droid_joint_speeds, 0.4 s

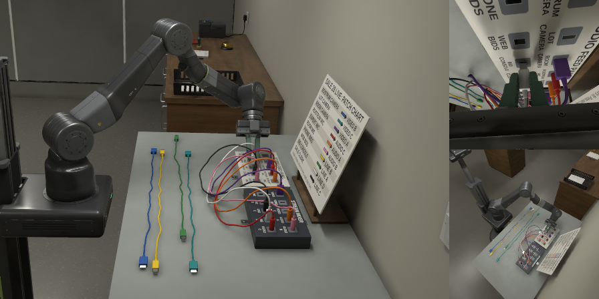R joints -32 59 64 -32 81 134, 633 152 937, 0 -62 -79, 100 0 0, 15. Torso joints 475. Base. Camera 369 -1478 1664, 9 91 -39, 100 -8 6

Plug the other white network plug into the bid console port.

[0.00, 0.02, 0.02, -0.01, -0.04, 0.01, 1.00, 0.000, 0.000, 0.000, 0.000]
